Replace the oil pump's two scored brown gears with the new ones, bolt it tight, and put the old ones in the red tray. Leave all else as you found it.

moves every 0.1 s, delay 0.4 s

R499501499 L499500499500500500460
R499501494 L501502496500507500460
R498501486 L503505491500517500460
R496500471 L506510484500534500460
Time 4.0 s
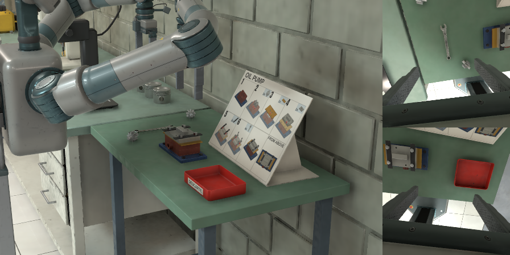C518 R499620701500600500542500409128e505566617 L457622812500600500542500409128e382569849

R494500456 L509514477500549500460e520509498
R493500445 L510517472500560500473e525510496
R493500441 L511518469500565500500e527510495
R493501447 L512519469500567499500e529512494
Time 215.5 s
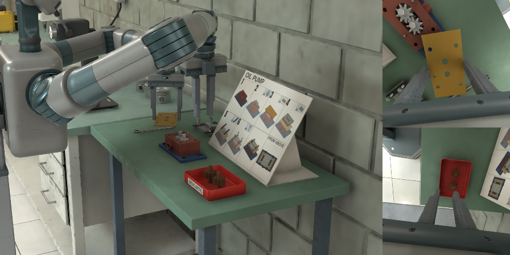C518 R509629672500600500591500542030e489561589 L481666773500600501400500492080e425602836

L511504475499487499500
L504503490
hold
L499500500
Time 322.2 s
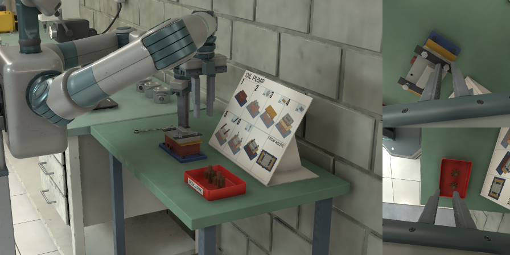C518 R509629672500600500591500542030e489561589 L493667765500600500533500594021e435602827

L499500500500427500500
L499500501500427500500e500492499
L499501500500427500500
L499500500500427500500
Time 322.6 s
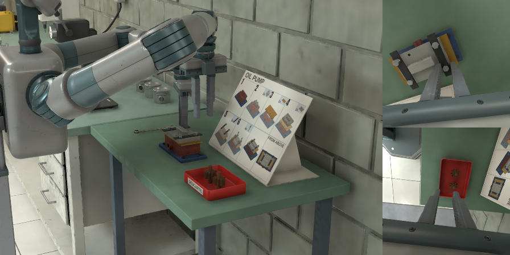C518 R509629672500600500591500542030e489561589 L493667765500600500459500591021e435600827

L499501499500428500500
L499500500500428500500e501494498
L499501500500428500500
L499500501500427500500e500490498
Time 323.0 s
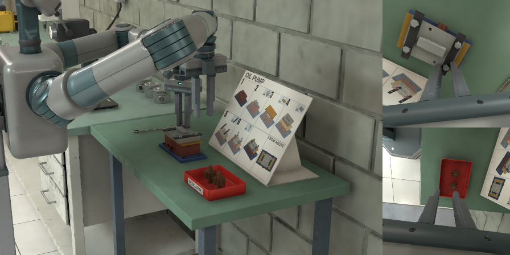C518 R509629672500600500591500542030e489561589 L493667765501600500404500528021e435598827

L498501500500427500500
L499500500500427500500
L498500500500427500500e500491498
L499500500500427500500
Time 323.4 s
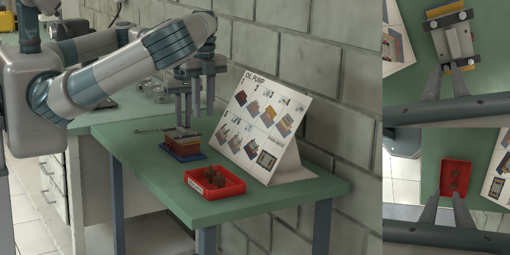C518 R509629672500600500591500542030e489561589 L493667765500600500415501447021e435596827

L499500500500427500500
L499501500500428500500e500491498
L499501500499428500500
L499500500499428500500
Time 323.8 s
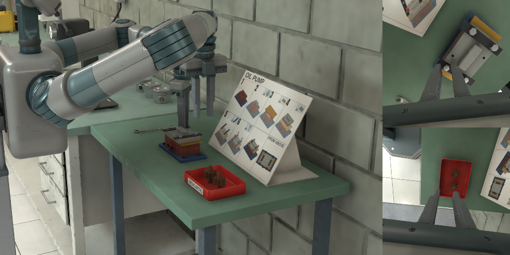C518 R509629672500600500591500542030e489561589 L493667765500600501496501400021e435593826

L498501500500427500500
L499500500500429500500e499490498
L499500500500436500500
L499500500500448500500
